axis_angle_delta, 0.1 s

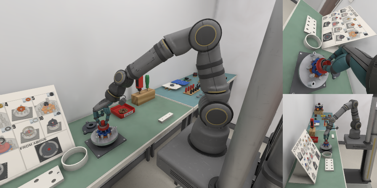R 406 281 111, 0 0 -100, 59 81 0, 6, tips 13 26 104, 13 52 105, 5 38 52. Base. Camera -71 489 453, 67 -63 -39, -69 -73 -1

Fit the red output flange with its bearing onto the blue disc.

position: 0.0 0.0 -1.1; rotation: 0.51 -0.60 -0.62 0.1; gripper: 0.0; thumb: 0.1 1.6 -0.6; index: 0.2 -1.5 -0.6; middle: 0.0 0.0 0.1
base: 0.0 0.0 0.0
